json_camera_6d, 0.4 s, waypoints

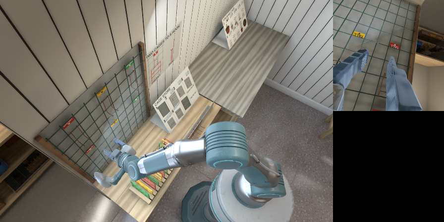R -269 186 992, -69 -13 72, -57 71 -42, 50. Base. Camera 1467, 2 -50 -87
{"arm": {"position": [-0.269, 0.186, 0.992], "rotation": [0.455, 0.693, 0.560, -0.569, 0.709, -0.416], "gripper": 0.050}, "base": [0.000, 0.000, 0.000]}

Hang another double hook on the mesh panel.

{"arm": {"position": [-0.160, 0.173, 1.097], "rotation": [0.446, 0.699, 0.559, -0.576, 0.702, -0.418], "gripper": 0.050}, "base": [0.000, 0.000, 0.000]}
